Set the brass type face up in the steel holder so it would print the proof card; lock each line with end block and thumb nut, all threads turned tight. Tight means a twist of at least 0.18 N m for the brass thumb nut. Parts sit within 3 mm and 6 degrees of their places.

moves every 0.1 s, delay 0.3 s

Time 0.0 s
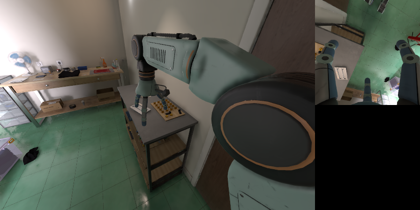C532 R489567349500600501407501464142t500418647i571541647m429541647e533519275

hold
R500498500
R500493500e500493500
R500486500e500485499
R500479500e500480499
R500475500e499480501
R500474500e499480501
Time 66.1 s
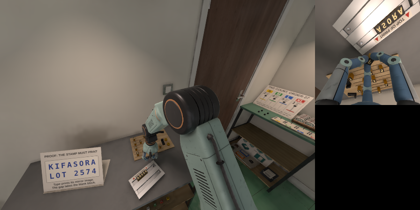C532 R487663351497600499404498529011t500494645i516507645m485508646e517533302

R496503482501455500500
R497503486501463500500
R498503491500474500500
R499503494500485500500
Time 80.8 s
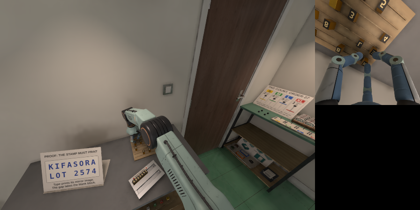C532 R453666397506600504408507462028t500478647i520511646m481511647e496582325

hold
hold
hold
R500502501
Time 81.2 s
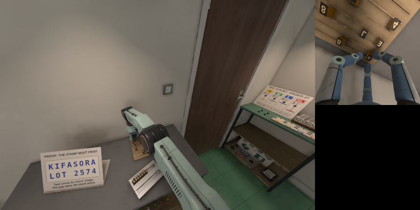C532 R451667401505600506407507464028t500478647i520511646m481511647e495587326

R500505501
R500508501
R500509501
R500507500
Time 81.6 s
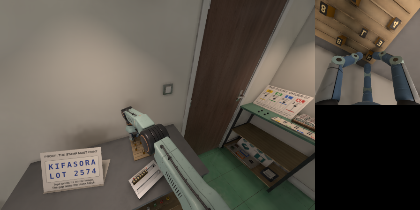C532 R451668401505600506407507464028t500478647i520511646m481511647e495588326

R500505500
hold
hold
hold
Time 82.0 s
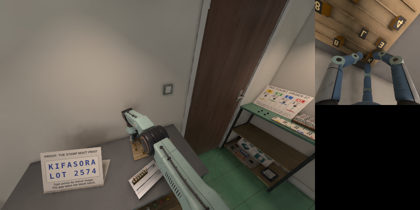C532 R451671401505600506407507464028t500478647i520511646m481511647e495590327

Rt500506500i496498501m505497500
hold
Rt500506500i496498500m505497500
Rt500506499i499500499m501500499
Rt500506499
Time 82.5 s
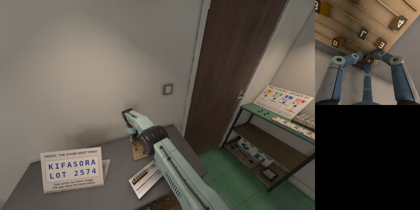C532 R451672401505600506407507464023t500481647i518510647m483510647e495590327

Rt500505500
Rt500504501m501500500
Rt500504500
Rt500505500m501500500
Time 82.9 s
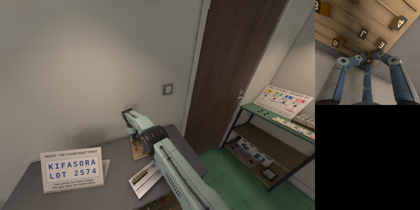C532 R451672401505600506407507464017t500489646i518510647m483509647e495590327

Rt500503498i495497498m506497497
Rt500506496i489494495m511494494
Rt500508494i485491492m515492492
R500497500i486493493
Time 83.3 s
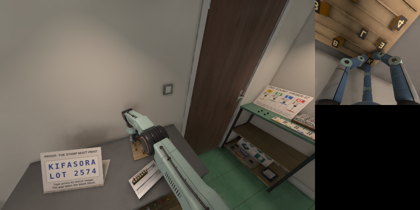C532 R451672401505600506407507464015t500493647i518510647m483509647e495590327

R500492500
R501486498t500507496
R503481495500499500500
R506481489500498500500
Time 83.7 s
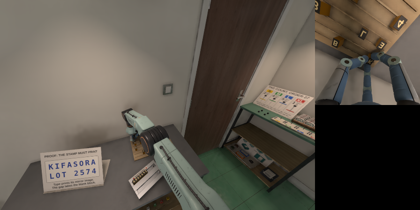C532 R452671401505600506407507464011t500494645i516508646m485508646e495589327

R511487479499497500500
R517493469499495501500
R523497459499493501500
R527499453499493501500
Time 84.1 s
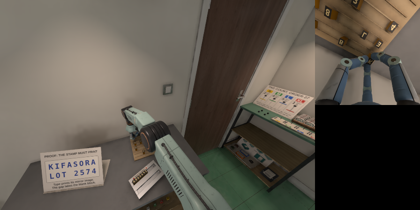C532 R454663396505600506408507461011t500494645i516508646m485507646e497575323

R528500451498492501500
R528500450498492501500
R528500451498492501500i485495493m513495494
R528501450498492501500
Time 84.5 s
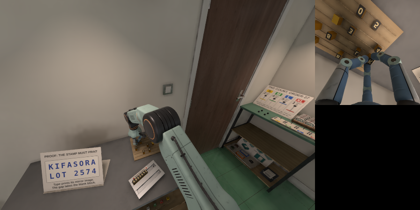C532 R463663380502600506412505453011t500494645i516508646m485507646e504552314

R528502450498492501500
R527503453498492501500
R524503458499493501500
R519504467499495500500
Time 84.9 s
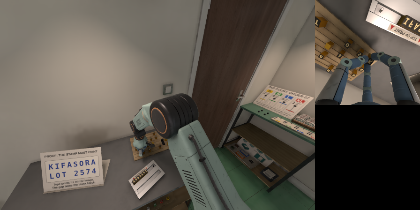C532 R475663359499600505418502442011t500494645i516509646m485508646e512537304

R513504477499496500500
R507503486t500506497m514495493
R503501494499499500500
hold
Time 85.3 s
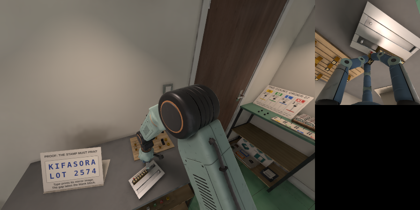C532 R484664342497600504424500435011t500494645i516509646m485508646e516531298

hold
hold
hold
R500503501499499499500
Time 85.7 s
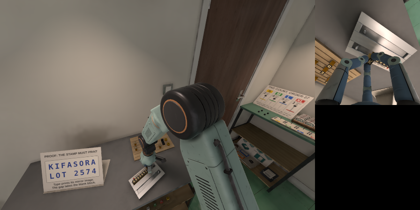C532 R485665340497600503425500433011t500494645i516509646m485508646e516530297

R500506501499497499500
R499508501
R500509500i485494492m515496493
R500509500
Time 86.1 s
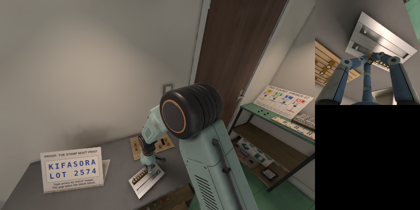C532 R485666340498600502427500432011t500494645i516509646m485508646e515531298

R500509500
R500507500
R500505500
R499503499
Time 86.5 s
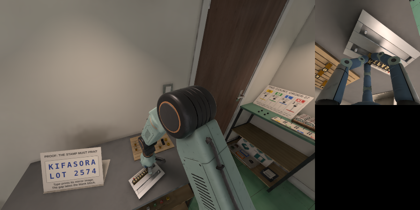C532 R485670340498600502427500432011t500494645i516509646m485508646e514534301

R498501498
R498500498
R498500499
R499500499t500505498i484494492
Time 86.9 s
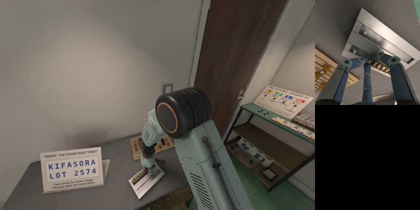C532 R485671340498600502427500432011t500494645i516509646m485508646e513535301

hold
hold
hold
Rt500504498i489496495m511497495
Rt500501500i497499499m503499499
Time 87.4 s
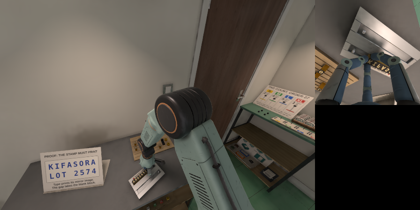C532 R484671339498600502427500432011t500494646i516509646m485508646e513534301

Rt500499500i501501500m499501500
Rt500497500i503502500m497502500
Rt500493500i504503500m496503500
Rt500485500i507505500m493505500
Rt500488500i504503500m496503500
Ri500500501m501500500
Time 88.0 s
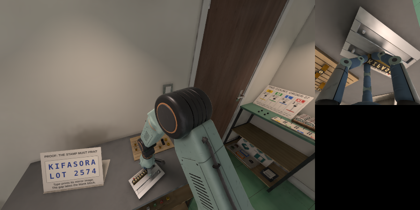C532 R484671339498600502427500432018t500490646i519510646m482509646e513534301

Ri496498500
hold
Rt500499501i498499500
hold
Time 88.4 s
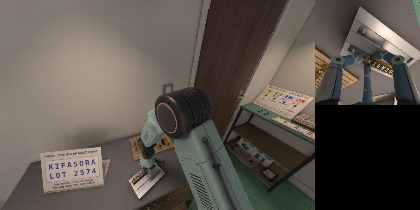C532 R484671339498600502427500432029t500478646i521512646m480511646e513534301

hold
R499495501
R499490502
R496485506500502499500
R492483512500504499500
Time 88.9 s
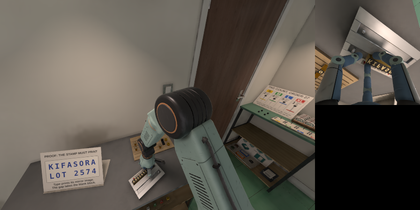C532 R484671339498600502427500432029t500477647i520511647m481511646e513534301

R485487523500506498500
R480493531500508498500
R476497537500510498500
R474499541501512498500
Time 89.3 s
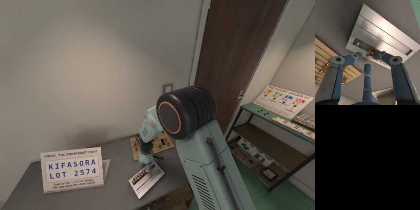C532 R480664345500600502424501436029t500477647i520511647m481511646e513534300

R473502542501512498500
R473504542501512498500
R476506538501511498500
R479507533501509499500
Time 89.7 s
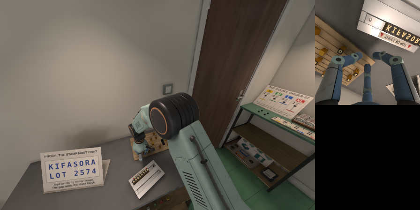C532 R468664364504600502413504451029t500477647i520511647m481511646e507544308

R484507525502507499500
R490506517502505499500
R494503509501502500500
R498501503
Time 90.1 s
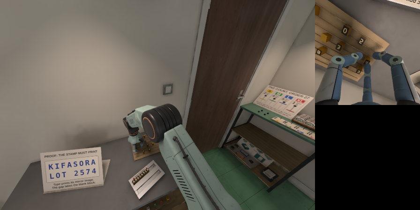C532 R461667377507600502407507463029t500477647i520511647m481511646e500557315

hold
hold
hold
R500502499
R500505499
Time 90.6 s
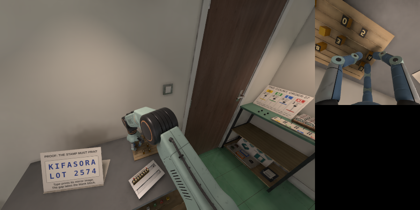C532 R460667379507600502407507464029t500477647i520511647m481511646e499560317

R500508500
R500509500
R500507500
R500505500
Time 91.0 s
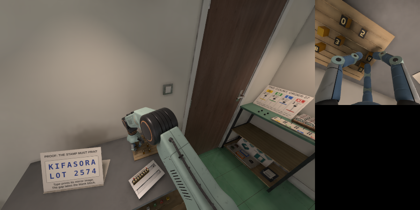C532 R460669378507600503407507463029t500477647i520511647m481511646e499560317

R500503500
hold
hold
Rt500506500i496498500m503498501
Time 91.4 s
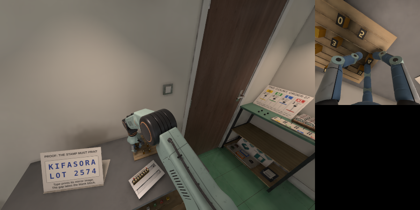C532 R460672378507600503407507463029t500477647i520511647m481511646e499562318

hold
Rt500506500i496497500m504498500
Rt500506500i498499500m506497500
Rt500506500i500500499m501500500
Rt500506499i500501499
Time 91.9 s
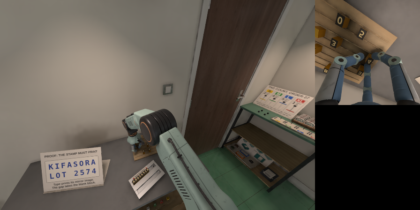C532 R460672378507600503407507463021t500483647i517510647m483509647e499562318

Rt500506500m500501499
Rt500505500
Rt500505500
Rt500503498i495497498m507496497
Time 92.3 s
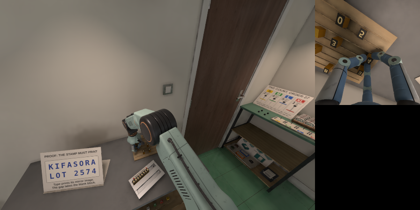C532 R460672378507600503407507463016t500491647i518510646m483509647e499562318

Rt500505496i489494495m513492494
Rt500508494i485492492m517490491
R500499500i486493493m515493492
R500494500
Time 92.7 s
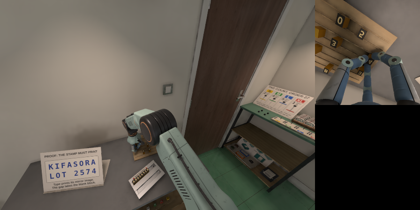C532 R460672378507600503407507463012t500494646i517509646m485508647e499562318

R501488499i487494494
R502483497500499500500
R505481493500498500500
R511484485499496501500
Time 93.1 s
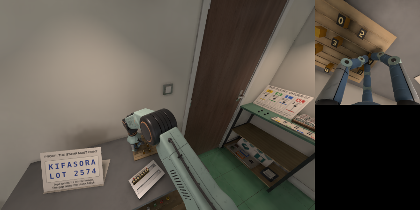C532 R460669378506600503407507463011t500494645i516508646m485507646e499560317

R518489475499495501500
R525495466499493501500
R530498459499491501500
R532500455498491501500
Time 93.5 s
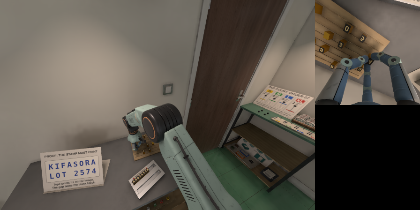C532 R465663370505600503410506457011t500494645i516508646m485507646e503551312

R533500453498491502500t500507496i486495493m515495492
R533501454499491502500
R533502455499490501500
R530503459498491501500
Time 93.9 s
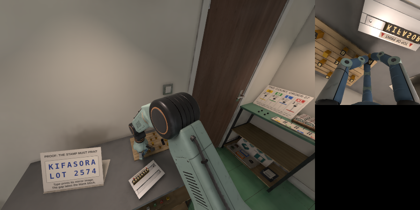C532 R479663351502600502416502445011t500494645i516508646m485508646e511537303

R526503465498493501500
R520503473499495501500
R512503482499496500500
R506502491
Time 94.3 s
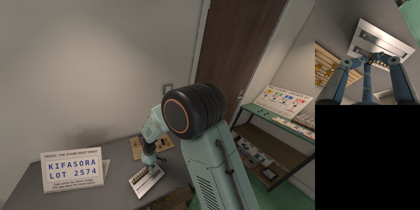C532 R491664334500600501424500436011t500494645i516509646m485508646e518528295

R502501497
hold
hold
Ri485495493
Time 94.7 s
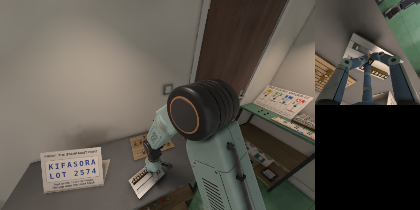C532 R494665330500600500425500434011t500494645i516509646m485508646e520527293

Rm516496493
hold
hold
R500503501500499500500
R500506501499499499500
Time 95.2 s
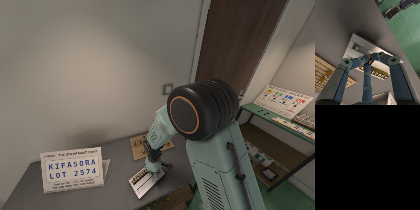C532 R494665330500600500425500434011t500495645i516509646m485508646e519527294

R500508501
R500509500499499499500t500506497m516495492
R500509500
R500508500500500500500
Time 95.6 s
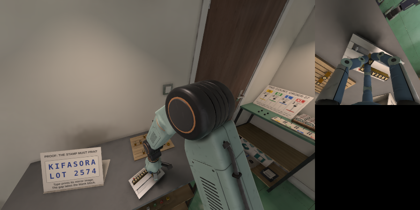C532 R494667331501600499426500433011t500495645i516509646m485508646e518529295

R500506500
R500505500
R498503498
R496501496
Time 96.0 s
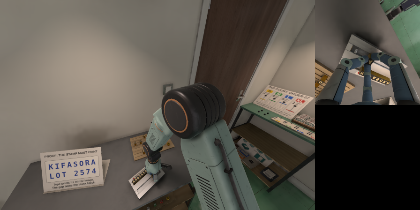C532 R494670331501600498426500433011t500495645i516509646m485508646e517531298

R494500495
R494500494
R495500495
R496500496t500505497i484496492
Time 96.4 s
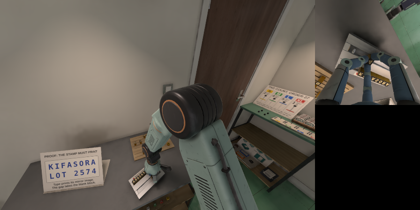C532 R492671329501600499426500433011t500495645i516509646m485508646e515531298

hold
hold
hold
R500500500t500502499i492498497m508498497
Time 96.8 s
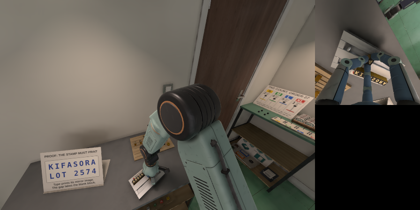C532 R490671328501600499426500433011t500495645i516509645m485508646e514531297

Rt500500501i500500501m501500500
Rt500498500i502501500m498501500
Rt500496500i503502500m497502500
Rt500486499i506504499m494504499
